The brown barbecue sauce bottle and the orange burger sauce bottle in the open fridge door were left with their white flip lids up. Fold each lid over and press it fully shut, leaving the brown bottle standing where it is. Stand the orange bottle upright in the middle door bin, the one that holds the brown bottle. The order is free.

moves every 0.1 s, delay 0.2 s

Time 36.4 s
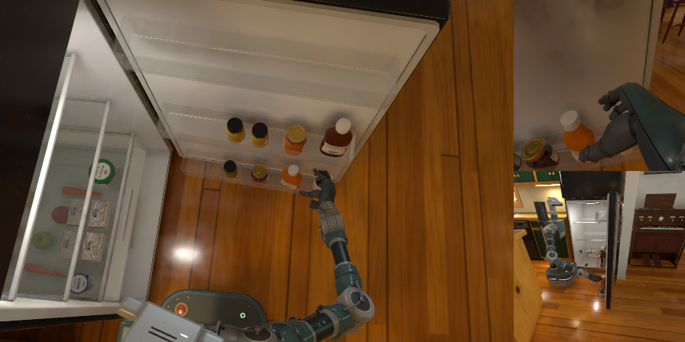C572 R548872359446569548557488581093t515491624i519600626m504597626r488594624l472588608e561797248

Rl501504498
Rl500504498
R498500500t500504501i500497501m500497500r500498500l499502499
R495503504t500505501i500498500m500499500r500495500l500499501
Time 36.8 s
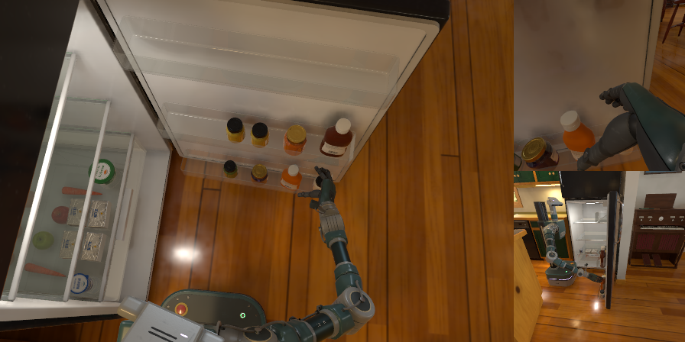C572 R548872359446569548557488581096t515488623i521605624m504606625r488607622l472602603e561797247

R491508508t500514503i500493502m500495500r500492500l500496502
R489511510t500505500i500496500m500495500r500498500l500498501
R489511510t500505500i500494500m500495500r500496500l500497502
R489510511m500494500r500496500l500496502
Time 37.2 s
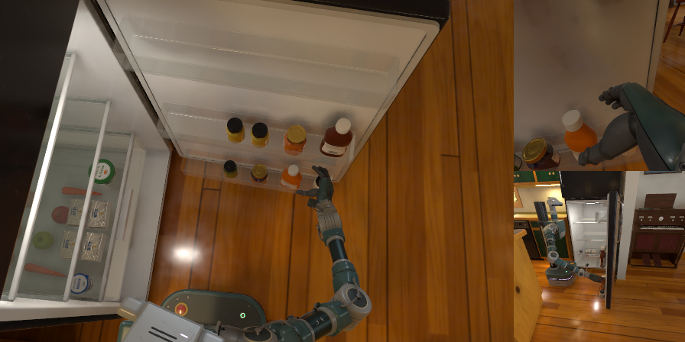C572 R545875361446569548557488581087t515498625i521599626m504601625r488600622l472600605e558799251

R489511510t500504500i500496500m500495500r500494500l500495503
R489509510t500504500i500495500m500495500l500494503
R489508509t500504500i500495500m500495500r500496500l500497501
R490506509t500504500i500495500m500495500r500496500l501495502
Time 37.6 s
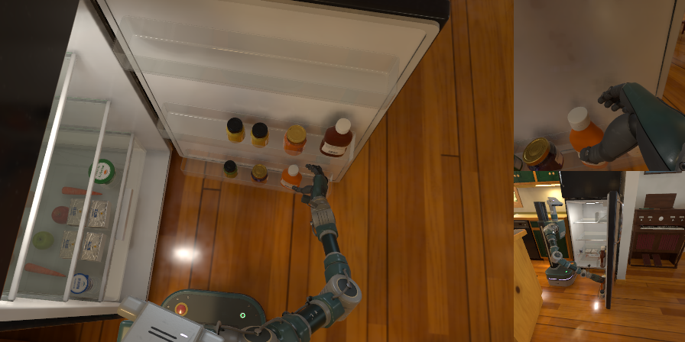C572 R541879366446569548557488581078t515501625i521594625m504595625r488595622l472595607e553801257

R490505508t500504500i500495500m500495500r500496500
R490504508t500502500i500498500m500499500r500495500
R491503507t500510500i500495500m500497500
R494501504t500501500i500499500r500499500
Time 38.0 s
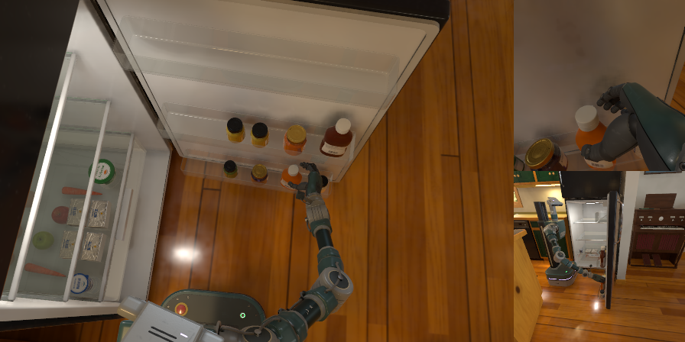C572 R537882370446569548557488581069t515505625i521588625m504590625r488590622l473590609e548803262

Rt500505500i500496500r500499500
Rt500497500i500501500
Rt500501500i500497500m500497500r500498500l500498500
Rt500504500i500495500m500495500r500496500l500496500
Rt500504500i500495500m500495500r500496500l500496500
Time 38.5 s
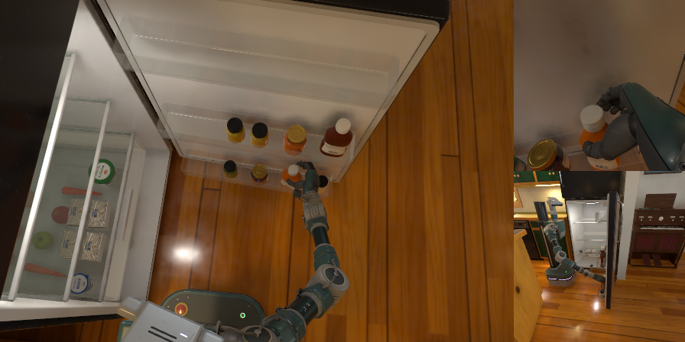C572 R535883371446569548557488581062t515509625i521585625m504587625r488588622l473590609e547803263

Rt500504500i500495500m500495500r500495500l500496500
Rt500503500i500495500m500495500r500495500l500495500
Rt499503500i500495500m500495500r500495500
Rt499504500i500499500m500495500r500495500l500496500
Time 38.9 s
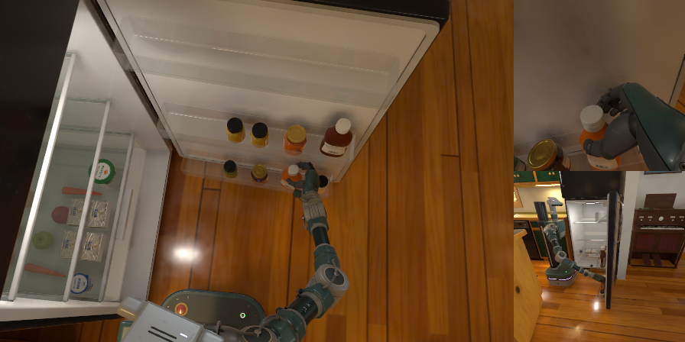C572 R535883371446569548557488581053t516513625i521579625m504581625r488583622l473584609e547803263

Rt500504500i500501500m500495500r500495500l500496500
Rt500504500m500495500r500495500l500496500
Rt500504500m500495500r500494500l500496500
Rt500505500m500495500r500494500l500496500
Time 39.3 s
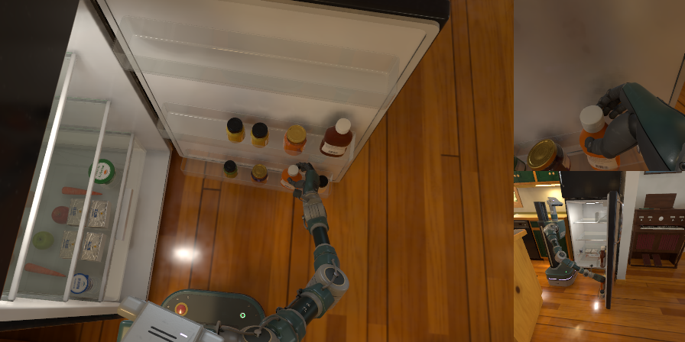C572 R535883371446569548557488581045t515517625i521578625m504575625r488576622l473578609e547803263

Rt500505500m500495500r500494500l500496500
Rt500505500m500495500r500494500l500496500
Rt500505500m499500500r500494500l500495500
Rt500501500m500499500r500497500l500497500
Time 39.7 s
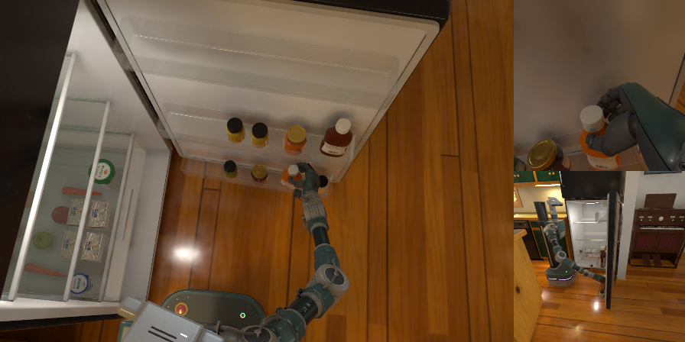C572 R535883371446569548557488581038t515522625i521579625m504570625r488570622l473574609e547803263

Rt501508498i500495500m500497499r500502500l500499500
Rt501515496i500491499m501494498
Rt502520494i500489498m500493498
Rt502519494i500490498m500492497
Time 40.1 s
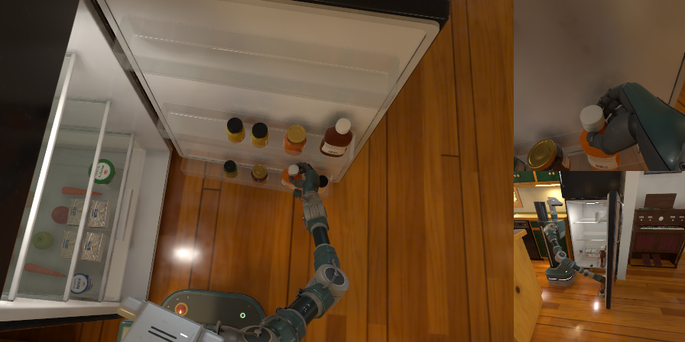C572 R536883371446569548557488581033t515526624i521577626m504569625r488567622l473570609e547803263

Rt502520494i500489498m500491497r500499500l500499500
Rt502518495i500490499
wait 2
R499484500
R498468500
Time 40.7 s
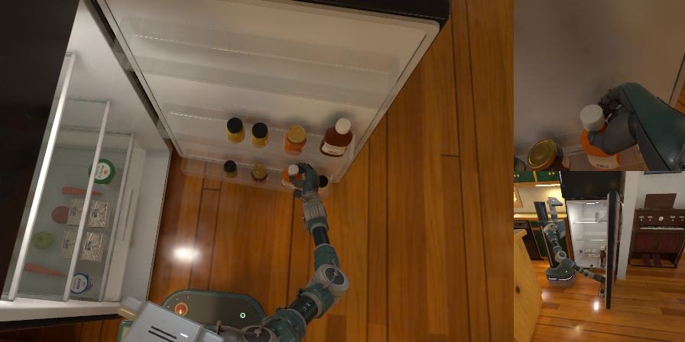C572 R535883371446569548557488581031t515527624i521576625m504569625r488567622l473569609e547803263

R499455501t503520494i500490498
R499452499t504523493i500488498
R498452498t505525491i500487497m501490497
R494453494t505527491i500486497m501489497
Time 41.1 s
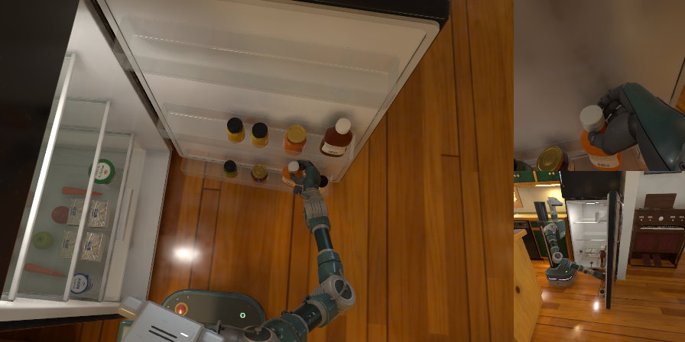C572 R535869371446569548557489581031t514527624i521575625m504569625r488567622l473569609e551805253

R485459482501499501500r500499500l500499500
R476463470501498501500m500488496
R470465465501497500500
R468462468501496500500
